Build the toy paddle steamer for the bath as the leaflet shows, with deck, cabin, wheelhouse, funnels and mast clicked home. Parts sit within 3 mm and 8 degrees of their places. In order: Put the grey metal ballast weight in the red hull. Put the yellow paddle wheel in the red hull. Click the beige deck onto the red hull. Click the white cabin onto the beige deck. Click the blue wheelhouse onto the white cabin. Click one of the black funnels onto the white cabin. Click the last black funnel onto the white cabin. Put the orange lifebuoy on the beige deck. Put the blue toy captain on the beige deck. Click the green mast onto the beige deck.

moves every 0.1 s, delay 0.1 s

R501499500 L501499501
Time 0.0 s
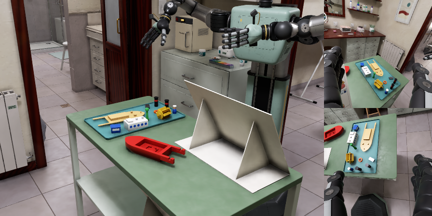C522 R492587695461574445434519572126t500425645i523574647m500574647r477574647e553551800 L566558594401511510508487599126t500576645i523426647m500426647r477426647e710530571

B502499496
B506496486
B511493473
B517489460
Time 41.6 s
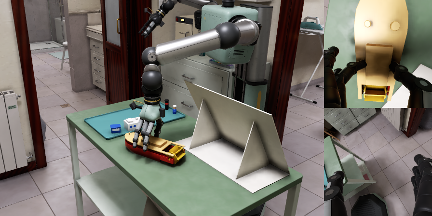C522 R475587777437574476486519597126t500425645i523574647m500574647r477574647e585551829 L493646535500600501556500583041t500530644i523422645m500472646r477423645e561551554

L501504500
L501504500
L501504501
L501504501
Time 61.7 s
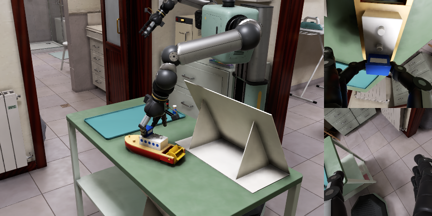C522 R475587777437574476486519597126t500425645i523574647m500574647r477574647e584551829 L489637538472593523443503418034t500527644i523413641m500476645r477422645e577551548

Lt500480493
hold
hold
L501501500
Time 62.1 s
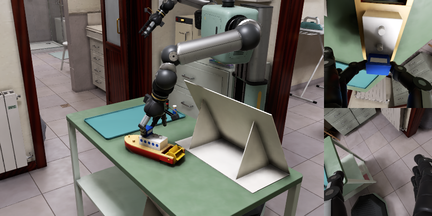C522 R475587777437574476486519597126t500425645i523574647m500574647r477574647e585551829 L489637537472593523443503418034t500527644i523413641m500476645r477422645e577551548

Lm500529488
Lt500491498m500515496
L502500501t500501500i500499500m500501500
Lm500499500
hold
L501500500t500500499
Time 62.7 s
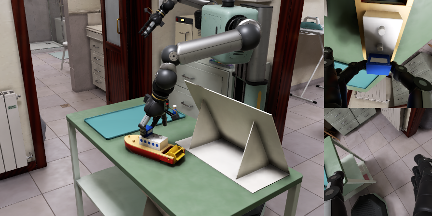C522 R475587777437574476486519597126t500425645i523574647m500574647r477574647e585551829 L489637538472593522443503418038t500529644i523413641m500474646r477422645e578551548

Lt500501500i500501501m500499500
Lt500505500i500499500m500494500r500497499
Lt500509501i500492494m500491501r500487493
L501493501i500489492r500485491
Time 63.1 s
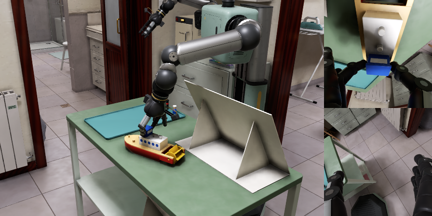C522 R475587777437574476486519597126t500425645i523574647m500574647r477574647e585551829 L489637537472593522443503418046t500533644i523412640m500469646r477418644e578551548

L501484501t500504501i500491493m500496501r500486492
L500478503t500501500m500499500r500487491
L500478507500501500500i500495496r500490492
L499481517500502500500i500494494r500493494
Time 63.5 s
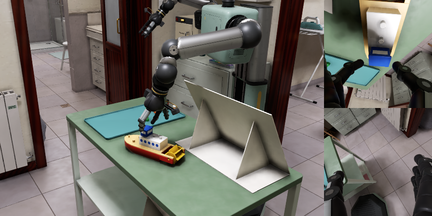C522 R475587777437574476486519597126t500425645i523574647m500574647r477574647e585551829 L489629539472593523442502418054t500537645i523403634m500465647r477401632e579548548

L499484528499503499500
L498487539499504500500r500496496
L498490547499505500500
L499494551498507500500i500498498e499495501
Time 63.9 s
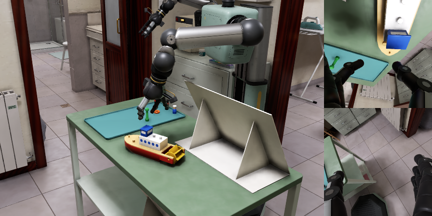C522 R475587777437574476486519597126t500425645i523574647m500574647r477574647e585551829 L488624554474594522438501422053t500536645i523402633m500465647r477401632e581547548

L499496552497509500500e495493502
L500497553497510500500i500495496e493495502
L501499554498510500500e488495504
L502501552498510500500
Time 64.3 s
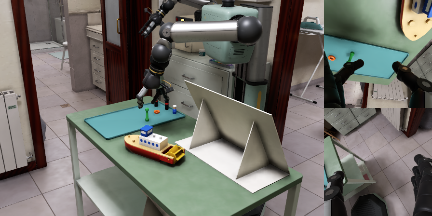C522 R475587777437574476486519597126t500425645i523574647m500574647r477574647e585551829 L488623577477595521428498431053t500536645i523401632m500465647r477401632e577544549

L503500552498509500500
L503501552499508500500i500498498
L504503552500507500500
L504504552501505501500
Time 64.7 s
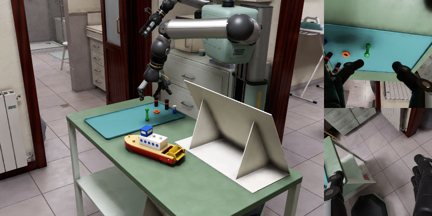C522 R475587777437574476486519597126t500425645i523574647m500574647r477574647e585551829 L489624600479595522420496440053t500536645i523399631m500465647r477401632e570543551

L505505552502503500500i500498498e479497509
L506505552503502500500
L506506551503501500500i500497497
L507508551503500500500
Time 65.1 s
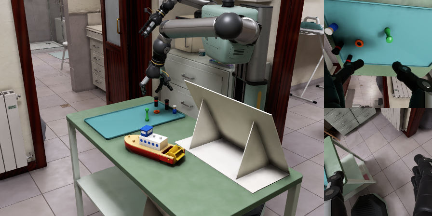C522 R475587777437574476486519597126t500425645i523574647m500574647r477574647e585551829 L491627622480595525418498443053t500536645i523399631m500465647r477401632e560543556

L508510550503500500500
L508511549503501501500e473504516
L509514549503501501500e471505519
L509517544502502500500
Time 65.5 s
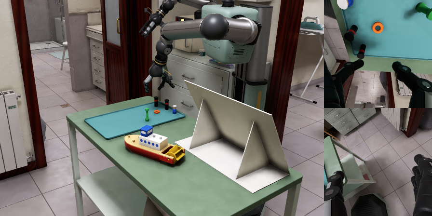C522 R475587777437574476486519597126t500425645i523574647m500574647r477574647e585551829 L494632644480594529418499443053t500536645i523399631m500465647r477401632e548545563

L509519536501502500500
L507520524
L505519513501501501500
L502513506
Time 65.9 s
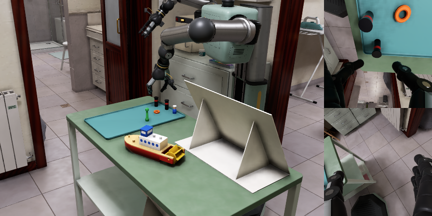C522 R475587777437574476486519597126t500425645i523574647m500574647r477574647e585551829 L497641656480593530416500445053t500536645i523399631m500465647r477401632e539550569

L501505501500501500500
hold
hold
hold
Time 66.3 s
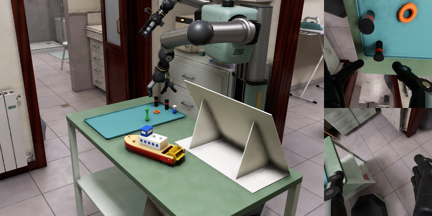C522 R475587777437574476486519597126t500425645i523574647m500574647r477574647e585551829 L497642656481593530416500446053t500536645i523399631m500465647r477401632e539551570

hold
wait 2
L501505498501500501500t500498500i500498498m500502500r500496497
L501510498501499501500t500495500m500506500
L502514499t500491500m500509500
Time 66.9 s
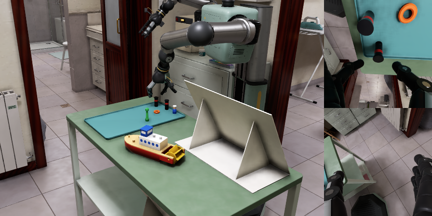C522 R475587777437574476486519597126t500425645i523574647m500574647r477574647e585551829 L497644656480593531416500445051t500535645i523400632m500467647r477399631e539553569

L501515499501500501500t500489500m500511500
L501513499t500488500m500512500
L501508499t500488500m500512500
L501503500t500488500m500512500
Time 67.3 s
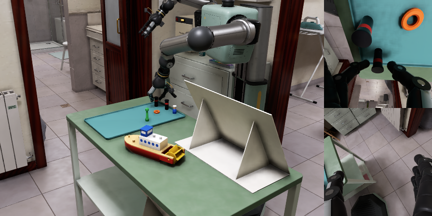C522 R475587777437574476486519597126t500425645i523574647m500574647r477574647e585551829 L497650656479593532416500445026t500523645i523400632m500480647r477397629e539557569

L501501500t500490500m500505500
Lt500495500m500505500
Lt500496498m500509496r500501501
Lt500488494i500501500m500525488r500504503
